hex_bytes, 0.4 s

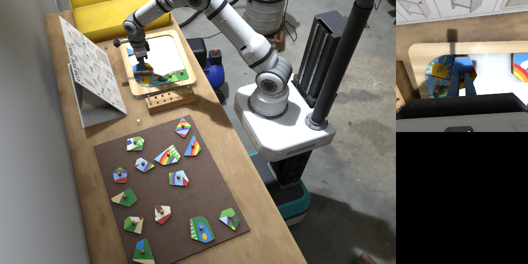R -266 1145 1237, 1 100 1, -35 0 94, 11. Base. Camera 2078, -1 80 60, 100 1 0

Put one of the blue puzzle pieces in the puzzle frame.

80A7F29117FD818800FF1800800800
